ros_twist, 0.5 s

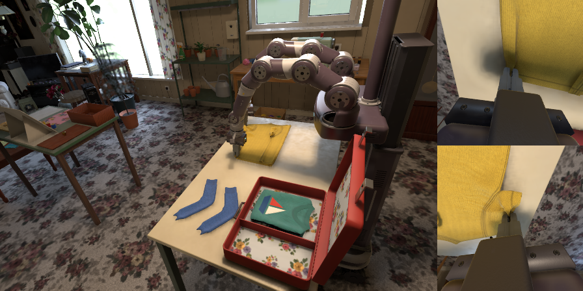R 554 -161 54, 7 1 -100, 94 33 7, 4. L 516 122 27, 8 -1 -100, -99 10 -8, 4. Base. Camera 127 1116 770, 37 -76 -54, -92 -37 -11

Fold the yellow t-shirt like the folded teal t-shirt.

right_twist: {linear: {x: -0.072, y: 0.008, z: 0.074}, angular: {x: 0.06, y: -0.17, z: -0.34}}
right_gripper: {position: 0.001}
left_twist: {linear: {x: -0.023, y: 0.003, z: 0.027}, angular: {x: -0.03, y: -0.18, z: 0.00}}
left_gripper: {position: 0.002}
cmd_vel: {linear: {x: 0.000, y: 0.000}, angular: {z: 0.000}}
